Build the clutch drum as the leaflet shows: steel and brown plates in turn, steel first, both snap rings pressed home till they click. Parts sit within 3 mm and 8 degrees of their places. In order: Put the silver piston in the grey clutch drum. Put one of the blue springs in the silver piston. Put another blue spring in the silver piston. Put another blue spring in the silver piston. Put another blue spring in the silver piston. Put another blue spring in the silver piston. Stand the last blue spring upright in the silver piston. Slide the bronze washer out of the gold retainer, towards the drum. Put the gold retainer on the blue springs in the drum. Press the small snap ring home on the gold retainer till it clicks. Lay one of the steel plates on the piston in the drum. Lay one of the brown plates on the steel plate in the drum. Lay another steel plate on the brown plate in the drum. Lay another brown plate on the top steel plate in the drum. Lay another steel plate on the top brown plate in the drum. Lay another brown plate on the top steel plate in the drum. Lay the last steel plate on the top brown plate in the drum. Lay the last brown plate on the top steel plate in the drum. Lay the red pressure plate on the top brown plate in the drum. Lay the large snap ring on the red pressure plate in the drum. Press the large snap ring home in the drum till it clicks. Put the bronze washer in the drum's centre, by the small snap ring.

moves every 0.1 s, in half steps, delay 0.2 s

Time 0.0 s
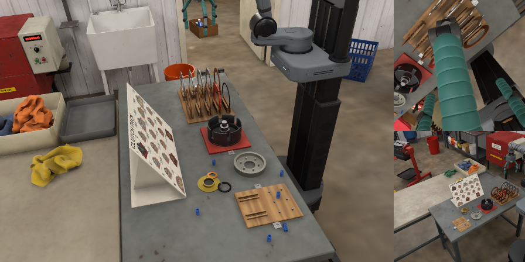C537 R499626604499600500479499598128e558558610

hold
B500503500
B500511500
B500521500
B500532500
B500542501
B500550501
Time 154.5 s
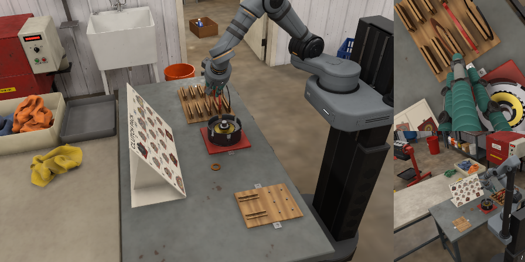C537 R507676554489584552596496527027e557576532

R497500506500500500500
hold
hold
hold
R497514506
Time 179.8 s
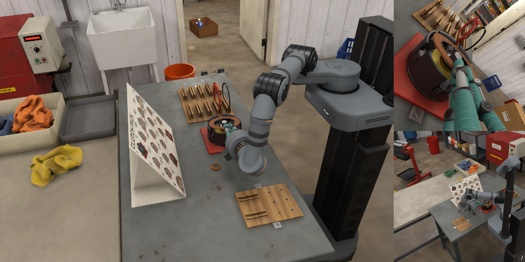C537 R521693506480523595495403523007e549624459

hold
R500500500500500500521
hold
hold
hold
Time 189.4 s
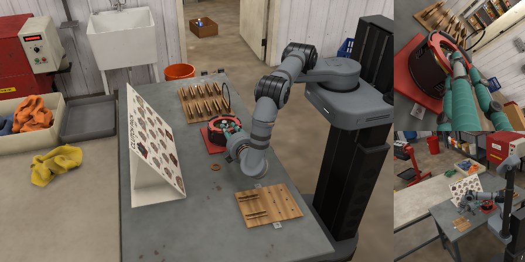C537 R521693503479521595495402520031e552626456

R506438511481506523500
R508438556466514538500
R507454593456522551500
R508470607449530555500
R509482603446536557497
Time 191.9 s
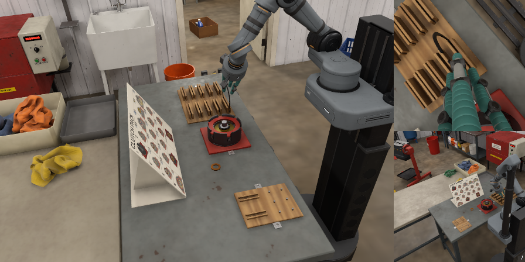C537 R526685570489586549598500521028e572577545

hold
R500500500500500500472
hold
hold
hold
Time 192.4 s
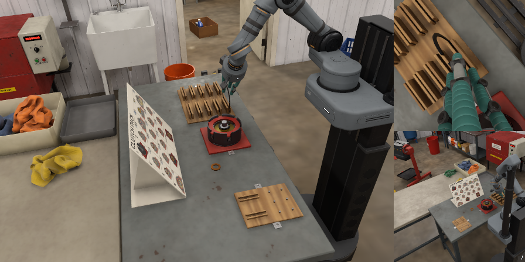C537 R526686571489586549598500522027e572578545

hold
hold
hold
hold
hold
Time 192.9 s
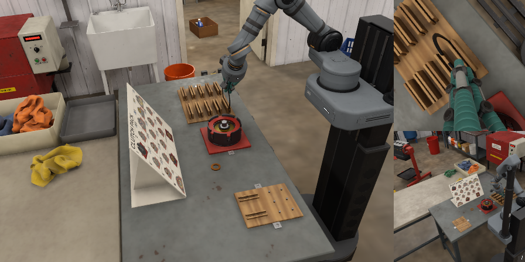C537 R526686571489586549598500522008e572578545

hold
R500488500
R500474500
R500452500
R500438492502498498500
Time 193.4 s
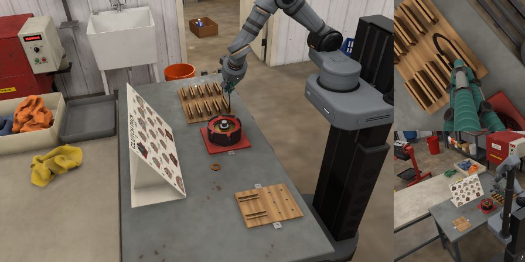C537 R526685571489586549598500522007e572577545

R497452453514482490500
R492476411530462479500
R488496390545448468500
R489506388553440457500
R491512397556440450500
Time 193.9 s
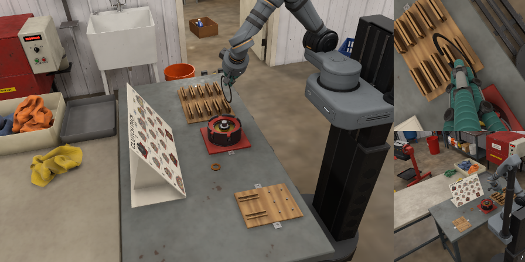C537 R525673562487582556593491535007e573573538

R492512403555446447500e447574351
R492512403556452443500e455582353
R492514401556456439500
R491518395555462435500
R492524391552470439500
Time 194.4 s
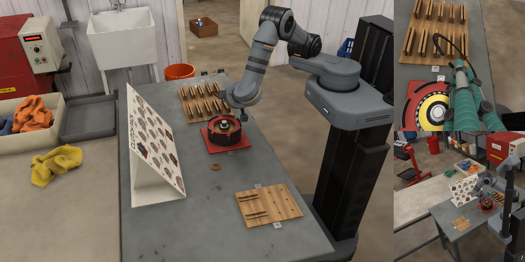C537 R523676533483552584548430553007e558590498

R493530407539480454500
R497534432524488472500
R498522467511494486500
R498508489
R500502500
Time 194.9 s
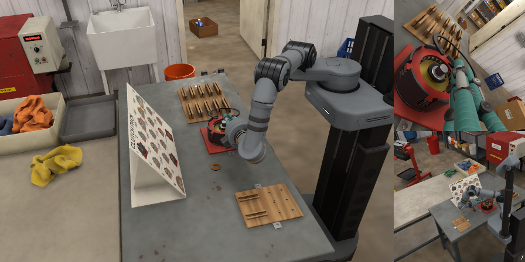C537 R521683508481523595498403523007e551615463

hold
hold
hold
R498514500
R498526500
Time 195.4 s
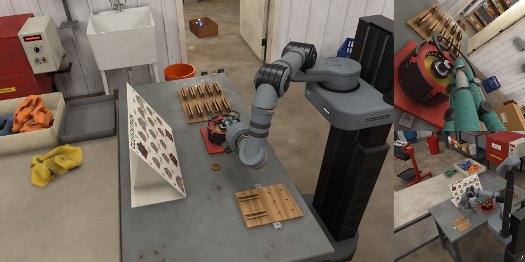C537 R521684507480522595495403522007e551617462

R500524500500498500500
R500518500
R502514500
R500514500
hold
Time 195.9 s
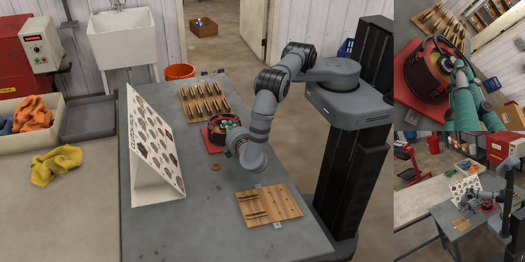C537 R521689507479522595495403522007e551621461

hold
hold
hold
R500500500500500500523
hold
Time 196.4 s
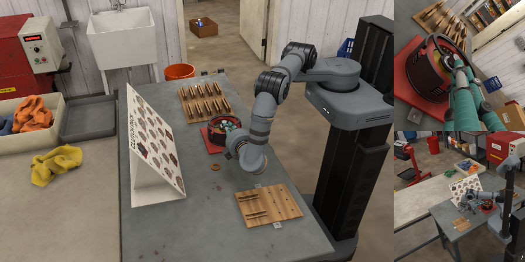C537 R521691507479523595495403522007e550623461

hold
hold
hold
hold
R500498502486500497510
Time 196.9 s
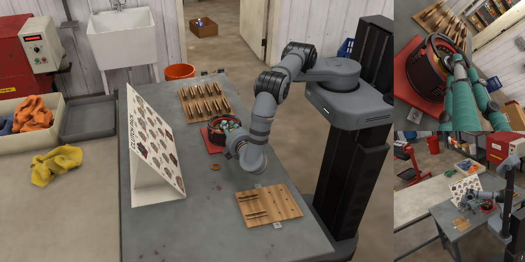C537 R521691507479523595495403522030e550623461

R499494506463500491500
R499490514443502487521
R498490520434502485500e517374634
R498496520434502485520
R499500516439502487500
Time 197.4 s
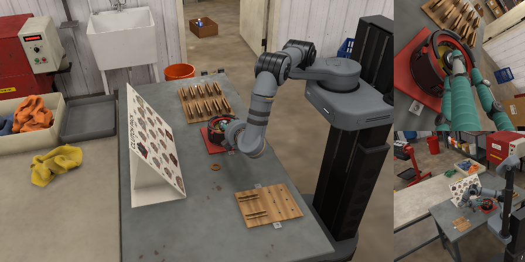C537 R520690508481546587490411545042e552607472

R499502508447502488515
R497502504457500490500
R498502510459500490520
R498500522453500489500
R494502529452484485511
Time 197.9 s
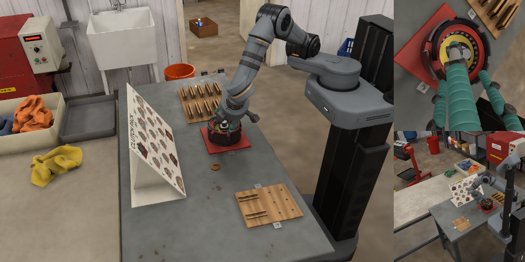C537 R520690511489585551482448583072e557585504

R492508531459454478500
R491512527466432477508
R492512521469426482500
R494510519472436489500
R497506516483464495500
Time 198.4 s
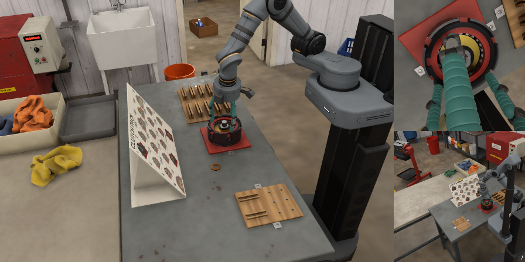C537 R518691518497599513450487586095e558577528

R500502508
hold
hold
hold
hold
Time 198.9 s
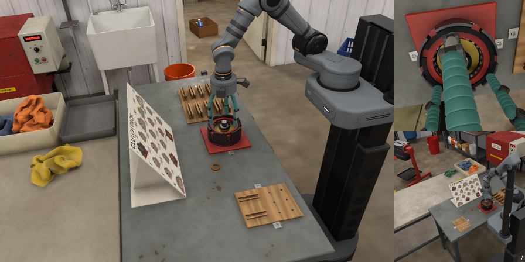C537 R518692521500600500426500568096e556576535

R500510500
R500518500
R500518500e496516499
R500514500
R500510500
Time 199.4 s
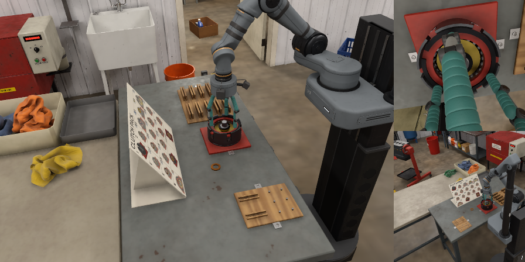C537 R518694521500600500427500568096e556578535

R500506500500504500500
R500502500500520500500
R500502500500540500500
R500502502500556498500
R500502502500566498500
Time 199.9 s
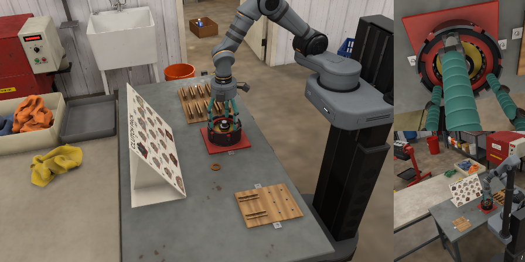C537 R517696521500600500431500572096e555579535

R500502500502570500500
R502502500502570500500
R502502500500578500500
R500502500500580500500
R500502502500552498500
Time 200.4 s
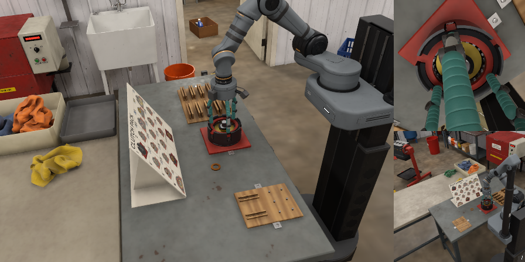C537 R518696521500600500484500599096e555579534

hold
R500502500
hold
hold
R500506500
R500510500
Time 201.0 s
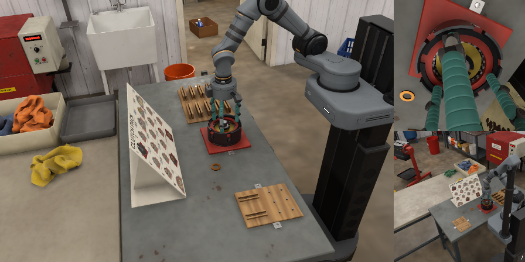C537 R517696521500600500523500597096e555579535

R500514500
R500518500
R500524500
R500526500e494518499
R500526500
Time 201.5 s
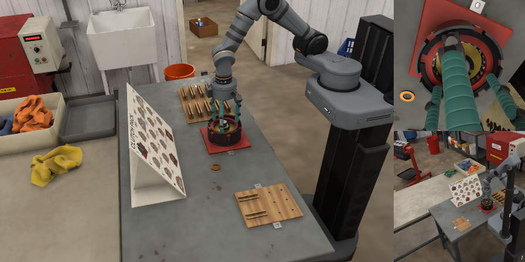C537 R517697521499600500523500597097e555579535

hold
hold
R500508500500500498494
R500492500500500498490
R500472500500498498490
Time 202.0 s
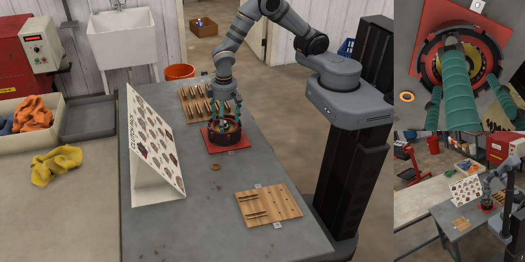C537 R518697521499600500523500597097e555580535

R499458496500498500483
R492458468
R488472455
R491490470
hold
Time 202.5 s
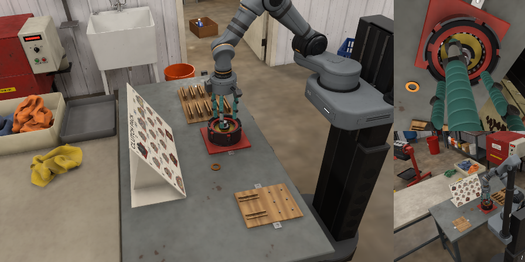C537 R517689517499600500523500597075e558576534

hold
hold
hold
R489496463500500500492
R482492425500500500483
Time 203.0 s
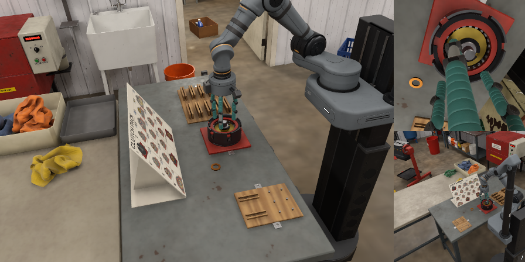C537 R516688515500600500523500597075e557576532

R475508396
R469528382500500500480
R467544382
R471554393500500500495
R480560425
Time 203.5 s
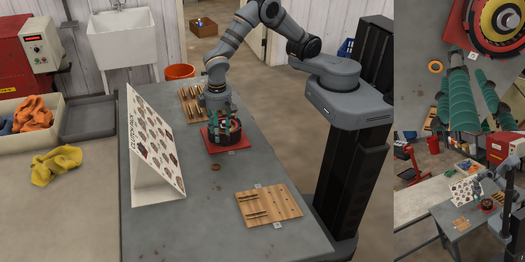C537 R509692488501600500523500597050e548583514

R487560459
R495540485
R499516496
R500504500
hold
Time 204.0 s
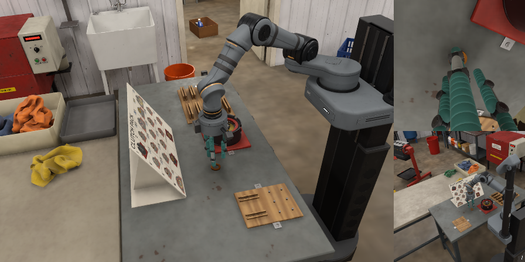C537 R506704477501600501523499597048e542593503

hold
hold
R500516500
R498534498
R498538498
R498532500500500502500
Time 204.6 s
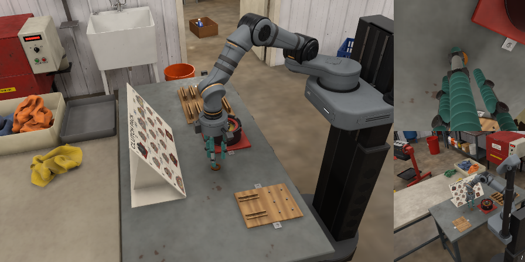C537 R506706477500600500523500597048e542594503

R500522500
R502514500e500514500
R500508500e502508502
Re502504502
hold
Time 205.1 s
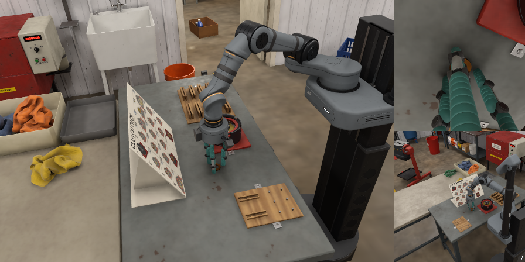C537 R506713476500600500523500597048e540599502

hold
hold
R500502500500500500480
hold
hold
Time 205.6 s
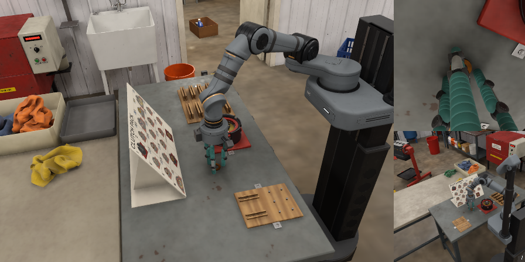C537 R506714476500600500523500597048e541600502

hold
hold
hold
hold
hold
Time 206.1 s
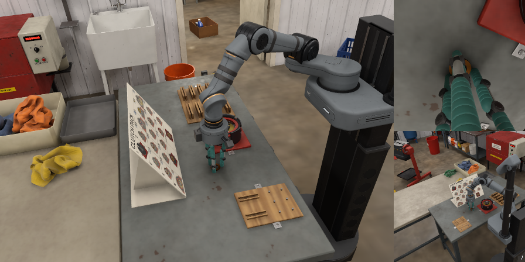C537 R506714476499600500523500597036e541600502

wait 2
R501458506
R503414515
R512396543
R520406575
R526426601
